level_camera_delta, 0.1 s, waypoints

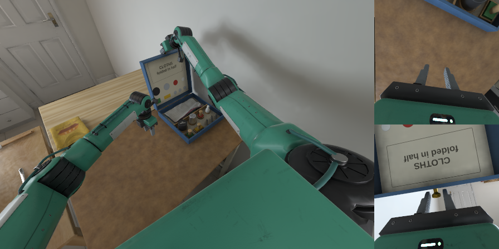R -133 358 896, -54 57 61, -75 0 -66, 32. L -201 610 485, 0 100 0, 79 0 -61, 40. Base. Head -31 49. Camera 1519, 0 75 66, 100 0 0

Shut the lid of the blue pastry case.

R502500499500500500498 L500500500500500500500 B500500500 E501500
